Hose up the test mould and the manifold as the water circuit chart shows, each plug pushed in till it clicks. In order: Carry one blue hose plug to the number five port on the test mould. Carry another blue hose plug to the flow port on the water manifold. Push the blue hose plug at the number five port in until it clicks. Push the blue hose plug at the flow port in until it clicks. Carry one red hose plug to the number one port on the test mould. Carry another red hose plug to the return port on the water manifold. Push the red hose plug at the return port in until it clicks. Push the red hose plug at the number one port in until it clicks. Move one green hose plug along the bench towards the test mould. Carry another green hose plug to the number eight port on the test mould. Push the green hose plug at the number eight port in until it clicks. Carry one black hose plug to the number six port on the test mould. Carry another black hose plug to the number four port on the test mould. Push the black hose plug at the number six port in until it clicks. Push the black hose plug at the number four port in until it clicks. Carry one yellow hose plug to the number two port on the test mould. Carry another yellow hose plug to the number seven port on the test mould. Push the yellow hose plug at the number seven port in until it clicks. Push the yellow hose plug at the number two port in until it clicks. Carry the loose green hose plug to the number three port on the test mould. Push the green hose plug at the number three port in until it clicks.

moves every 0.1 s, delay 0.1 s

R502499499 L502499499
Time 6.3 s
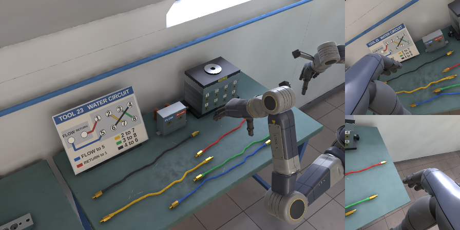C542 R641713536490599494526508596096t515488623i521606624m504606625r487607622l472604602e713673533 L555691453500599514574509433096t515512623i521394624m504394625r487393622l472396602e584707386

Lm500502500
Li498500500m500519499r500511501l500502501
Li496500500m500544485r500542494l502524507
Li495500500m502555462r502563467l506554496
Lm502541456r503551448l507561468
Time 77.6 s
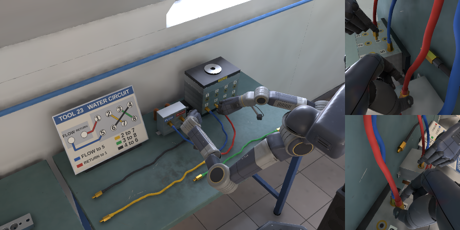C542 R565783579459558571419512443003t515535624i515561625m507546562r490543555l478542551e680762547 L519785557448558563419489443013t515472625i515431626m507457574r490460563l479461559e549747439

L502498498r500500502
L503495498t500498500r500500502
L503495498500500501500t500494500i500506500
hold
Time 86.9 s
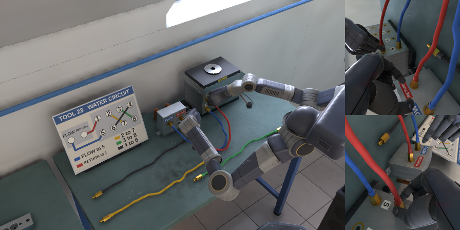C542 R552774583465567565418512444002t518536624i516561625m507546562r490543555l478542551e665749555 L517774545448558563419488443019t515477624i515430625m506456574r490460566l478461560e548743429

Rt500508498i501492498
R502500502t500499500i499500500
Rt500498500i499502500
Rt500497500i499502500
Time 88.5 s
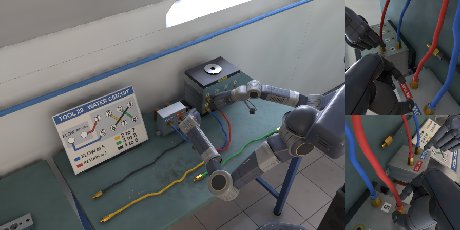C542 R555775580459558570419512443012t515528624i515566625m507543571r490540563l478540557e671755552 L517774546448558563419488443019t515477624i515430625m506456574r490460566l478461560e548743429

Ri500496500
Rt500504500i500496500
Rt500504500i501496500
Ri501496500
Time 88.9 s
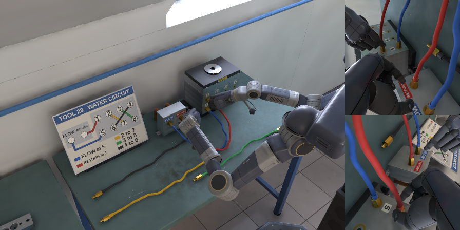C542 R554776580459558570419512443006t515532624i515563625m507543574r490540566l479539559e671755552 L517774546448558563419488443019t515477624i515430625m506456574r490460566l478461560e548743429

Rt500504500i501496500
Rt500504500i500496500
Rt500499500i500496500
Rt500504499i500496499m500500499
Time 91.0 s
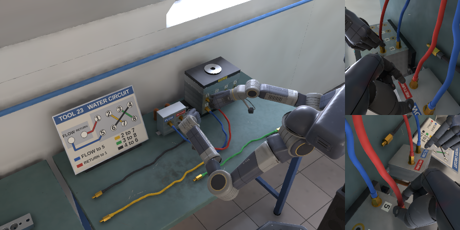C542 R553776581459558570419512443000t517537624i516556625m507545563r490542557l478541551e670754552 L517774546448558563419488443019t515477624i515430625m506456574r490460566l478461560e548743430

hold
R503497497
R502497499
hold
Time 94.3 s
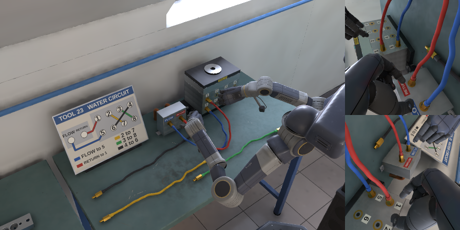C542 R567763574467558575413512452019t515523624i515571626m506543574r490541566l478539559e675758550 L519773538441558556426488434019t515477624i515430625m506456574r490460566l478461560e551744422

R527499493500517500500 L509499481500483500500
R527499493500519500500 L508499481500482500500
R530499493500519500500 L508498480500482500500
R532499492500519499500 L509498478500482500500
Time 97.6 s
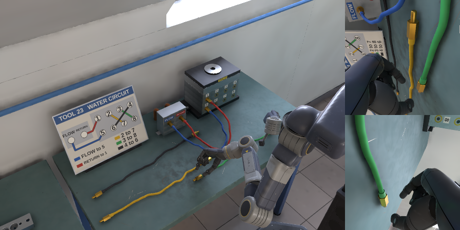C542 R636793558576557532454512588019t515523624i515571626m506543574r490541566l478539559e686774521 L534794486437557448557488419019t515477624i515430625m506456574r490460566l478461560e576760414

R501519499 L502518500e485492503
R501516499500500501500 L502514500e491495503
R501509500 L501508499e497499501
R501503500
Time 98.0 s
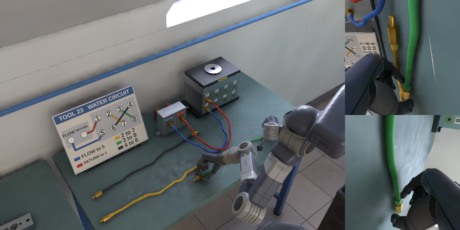C542 R636801558575558532454512588019t515523624i515570625m506543574r490541566l478539559e687774520 L535801486437557448557489419019t515477624i515430625m506456574r490460566l478461560e570757415

L501501499
hold
Rt500504500i500496500 Lt500497500i500504500
Rt500505500i500495500 Lt500496500i500505500
Rt500505500i501495500
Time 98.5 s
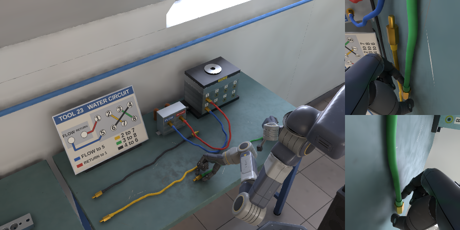C542 R636801558575558532454511588018t515523624i514570625m506543574r490541566l478539559e687774519 L535801486437558448557489418019t515477624i515430625m506456574r490460566l478461560e570757415

Rt500505500i501494500 Lt500497501i501506500
Rt500504500i501493500 Lt500497501i501506500
Rt500504500i501493500 Lt500496500i501507499
Rt500504500i501492499 Lt500495500i501508500
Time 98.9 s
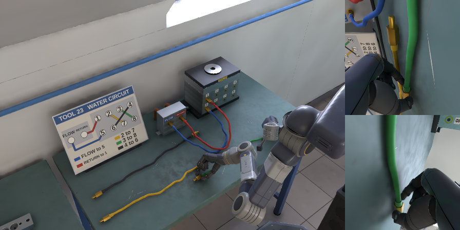C542 R636801558575558532454511588009t515530624i515566626m506543574r490541566l478539559e687774520 L535801486437558448557489418012t515472625i515433626m506456574r490460566l478461560e570757415

Rt500504500i501491499 L501501499t500494500
Rt500500499i501496499 Li501507500
Rt501512496i503485495m500500499r500500499l501500499 L501501499499500499500t500498499
Rt503525490i505473488m500500497r500500497l501500497 Lt501486495i503517494m500500498r500500499l500500499
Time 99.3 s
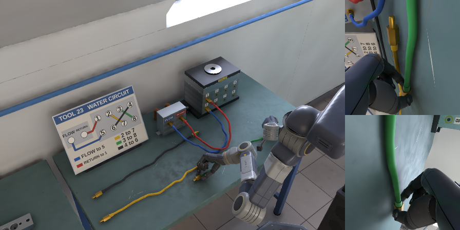C542 R636801558575558532454511588006t515532625i515563626m506543574r490541566l478539559e687774520 L535801486437558448557489418006t515468625i515437627m506456574r490460566l478461560e570757415

Rt504534484i507466482 Lt503474489i505529487m500500497r500500497l501500497
Ri506467483m500500497r500500497 Lt504466484i507536481m500500497
Rm500500497r500500497l501500498 Li507534482m500500497r500500497l501499497
R501499499m500500497l501501498 L502500499t504466484i506535481m500500497r500500497l501500497
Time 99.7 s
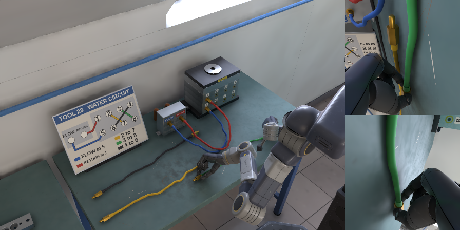C542 R636801558575558532454511588002t515534624i516560625m506543572r490540564l479539557e687774519 L534801486437557448557489418003t515467624i516440626m506456572r490460564l479461558e570757415

R501490499m500500497r500500497l500500498 L502491499m500500497l501500498
R501479499m500500497r500500497l500500498 L501479499m500500497r500500497l500500498
R502471501t503525490i504474488m500500497l500500498 L503471501t503473489i505528487m500500497l500500498
R502468503500498500500t502517494i502481493m500500497r500501497l500501498e495499497 L506468505500502500500t502481493i503520492m500500497r500499497l500500498
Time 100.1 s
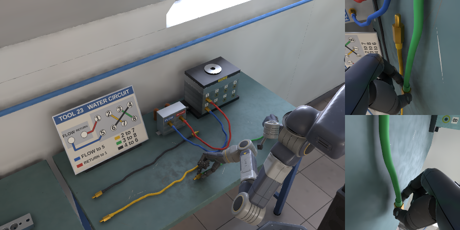C542 R636797558575558532454512588002t515535623i516560625m507544567r490540560l479540554e687774520 L534797486437558448557488418003t515466624i516441626m506456568r490460560l479461555e569757414

R504465507500494500500t502514496i502484495m500500497l500501498e500501492 L512465513500506500500t502484495i503517494m500500497r500499497l500499498
R505464510500489500500i502485495 L517463520500510500500m500500497l500499498
R506463513500487500500t501515495m500501498r499501499l500501499 L521462525500512501500m500500497r500499498
R506463515501486499500 L523462527500513501500
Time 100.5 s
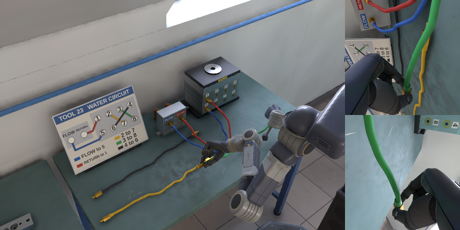C542 R637782561572558538446512583003t517533624i516560626m507544564r490541557l479541551e687774518 L539782491433558454549488414004t516467624i517440626m506456564r490459557l479460552e567757418

R506465516501486499500 L526465530500513500500t501481493i501519492m500499499r500498499l500499499
R507469517500485500500t500516495r500501499 L527469532500514500500t501483494i501517493
R507475517500484500500t500517494i503483494 L527475532500515501500
R507480517500483500500t501521492i504480492r500501499 L527480531500516501500
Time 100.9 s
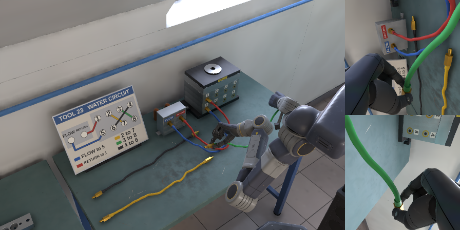C542 R639767569562558553429512570004t517533624i516560626m507545563r490542556l478542551e689774517 L549767505425558468531488406004t516467624i516441626m506455562r490457556l478459551e566761432

R507486517500482500500t501524490i504477490 L527485532500517500500i503517494
R507489518500481500500t501527488i504474488 L528489533500517500500t501481493i503518493
R508491519501481500500t502530486i502470485 L528491534500517500500t502477491i504522491
R508492519501482500500t506532485i501467482 L528492535501517500500t502474489i505525489
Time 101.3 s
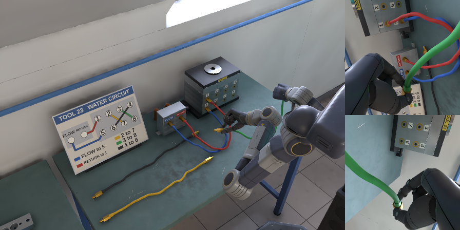C542 R641760577546558567413513548002t514535624i522559626m507545563r490543556l478542551e694775512 L560760520419558487507488401004t516467624i516441626m506455562r490457556l478459551e565762446

R508493519500482500500 L528492535501517500500t502471488i505528487
R508493520500482501500t509532484i506468483 L528493535500517500500t503469486i506531485
R508493520500482501500 L528493535500517500500t503466483i507534482
R507492520500481500500 L527492534501517500500
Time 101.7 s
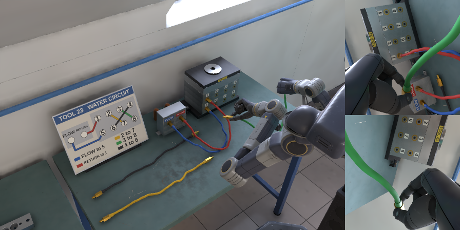C542 R643757587525558577403512523003t516534624i516559625m507545563r490543556l478542551e696775507 L573757537419558508481488403003t516466624i516441626m506455562r490457556l478459551e563759459

R507492519500481500500 L527492534501517500500e494487525
R507493519500481500500t501532485 L528492534501517500500e494485525
R507493520500481500500 L527492535501517500500
R507492520500482500500 L527493535500517500500
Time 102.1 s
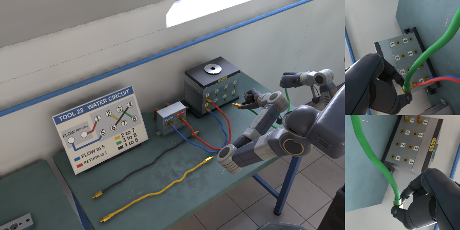C542 R645754595506558581401512499002t520535624i516559625m507545563r490543556l478542551e694775514 L583754551422557526460488409003t516466624i516441626m506455562r490457556l478459551e561754471

R507492520500482500500 L527493534500517499500
R507493520500481501500t499531485 L526492534501517499500
R506495520500481501500 L524494533501518500500
R505497520500482500500 L522498532501517500500
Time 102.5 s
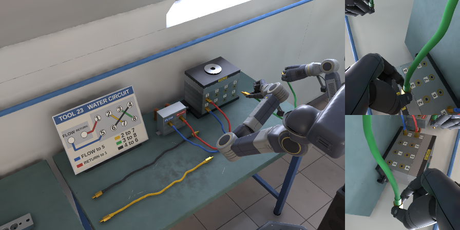C542 R648751605480558579406512468002t520535624i516559625m507545563r490543556l478542551e696772528 L597751570433558547436488424003t516466624i516441626m506455562r490457556l478459551e562748481

R503503519500484500500t497525489i505474488 L516505530500516500500
R501511519500486500500t496517494i503482493m500501499r500501499l500501499 L510512527500514499500
R496521518500491500500t496514495i503485494 L504522525501509499500
R492529518 L499531524e505503503
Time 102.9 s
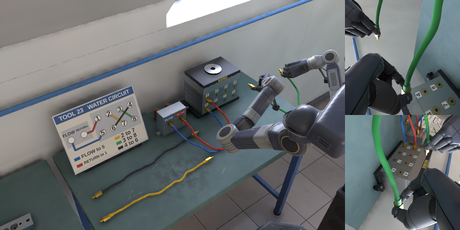C542 R649752613463558573416512447002t519535624i516560625m507545563r490543556l478542551e698767539 L605752583444558560422487439003t516466624i516441626m506455562r490457556l478459551e562744486

R490535516t499517494i503483494l500500501 L494537519e506506500
R490537514t501520492i503480492m500500501 L490539515e506509496
R490538512t502524490i504477490r500500501 L488541513e506509496
R490537512t503527489i505473488 L488541513
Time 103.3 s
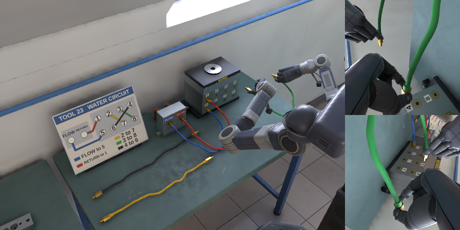C542 R645768622459558570419511443004t515534624i516560625m507546562r490544555l478542551e697768538 L604768594448558563418488443003t516466624i516441626m506455562r490457556l478459551e564746487

R490537512t503529487i506470486 L489539512
R490535512t504532484i507468483 L490537511
R492527509 L492529509
R495518506 L494520506
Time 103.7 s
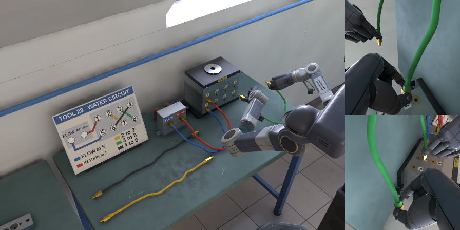C542 R640784629459558570419511443003t515534624i516559625m507546563r490543556l478542551e696768538 L599785600448558563418488443003t516466624i516441626m506455562r490457556l478459551e568749486

R498508502 L497509502
Rt503525489i505474488r500500499 L499502499t501473489i505528487
R500499498t502517494i503482493m500500499l500500499 Lt500481493i503520492m500500499r499499499l500499499
R500499498t501514495i502485495 Lt500484495i503517494l500499500
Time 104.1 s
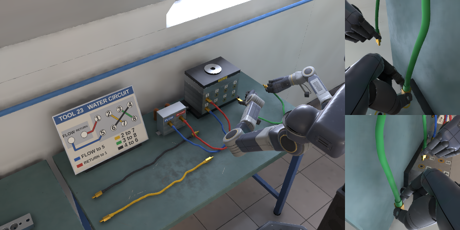C542 R639790631459558570419512443003t515535623i516559625m507546563r490543556l478542551e695768539 L598791603448558563418488443003t516466624i516441626m506455562r490457556l478459551e569750487

Rl501500500
Lm500500501
R499498498 L499499498
R498498498
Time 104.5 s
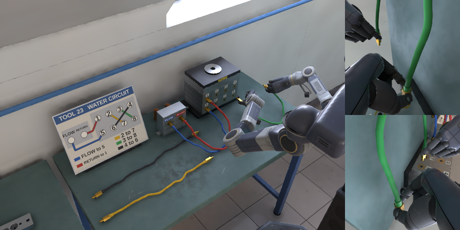C542 R639790631459558571419512443004t515534624i515560626m507546562r490543555l478542550e695768539 L598791602448558563418488443004t516467625i517441626m506455562r490456555l478458550e569750487

L499499498
hold
hold
hold
L498498504499500500500
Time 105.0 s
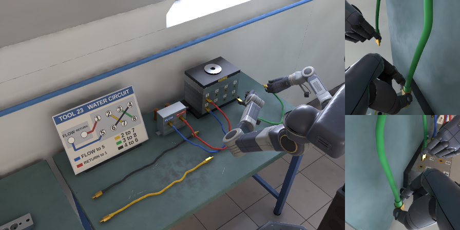C542 R638790630459558571419512443004t515534624i515560626m507546562r490543555l478542551e695768539 L597791602448558563418488443004t516467625i517441626m506455563r490456555l478458550e569750487

L496497510
L496497512499500499500
L496498510
L497498505t502483494r500500501
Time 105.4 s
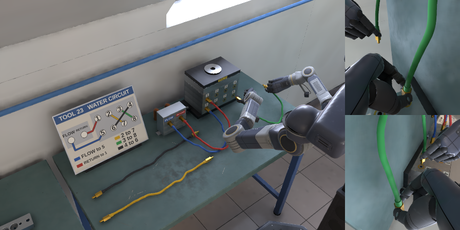C542 R638790630459558571419512443004t515534624i515560626m507546562r490543555l478542551e695768539 L596790605448559562418488444004t516467625i517441626m506455563r490456555l478458550e569746491

L500498500500500500500
Rt502515495m500500501 L500499498
hold
hold
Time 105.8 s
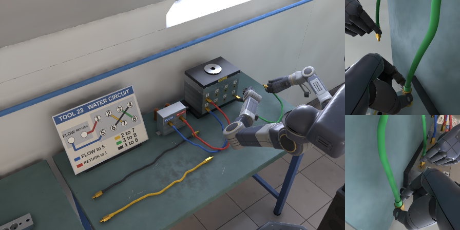C542 R638789630459558571419512443004t515534624i515560626m507546562r490543555l478542551e695768539 L595790608449559562418488444004t516467624i517441626m506455563r490456556l478457551e569745492

L498500499
L497500499
L497500499
L497499499
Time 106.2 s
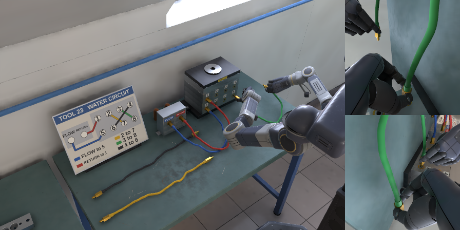C542 R639790630459558570419512443004t516534624i515560626m507546563r490543555l478542551e695768539 L595790608448559562418488444004t516467624i517441626m506455563r490456556l478457551e569745492

L497499499
L497499499
L498499500
L499499501
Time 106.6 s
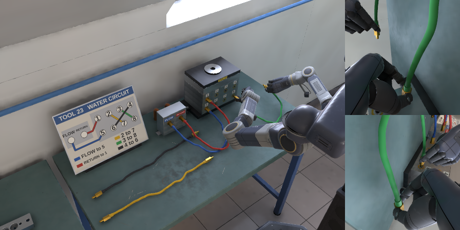C542 R639790630459558571419512443004t516534624i515560626m507546563r490543555l478542551e695768539 L593790608449559562418488443004t516467624i517441626m506455563r490456556l478457551e569745492

hold
hold
hold
L497498500t502481493i502518493
